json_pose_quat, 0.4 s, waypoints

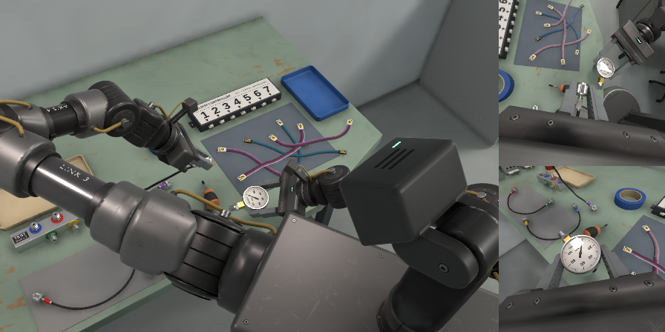R 438 318 98, -17 82 -55, 94 29 15, 62. L 412 444 207, 43 -45 -78, -66 -75 6, 19. Camera -242 99 1124, 58 21 -78, 41 -91 6
{"right": {"position": [0.438, 0.318, 0.098], "rotation": [0.339, -0.494, -0.729, -0.330], "gripper": 0.062}, "left": {"position": [0.412, 0.444, 0.207], "rotation": [0.144, 0.886, -0.325, 0.298], "gripper": 0.019}}

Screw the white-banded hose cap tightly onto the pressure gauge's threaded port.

{"right": {"position": [0.438, 0.317, 0.099], "rotation": [0.340, -0.494, -0.729, -0.331], "gripper": 0.052}, "left": {"position": [0.389, 0.414, 0.159], "rotation": [0.369, 0.879, -0.230, 0.195], "gripper": 0.000}}
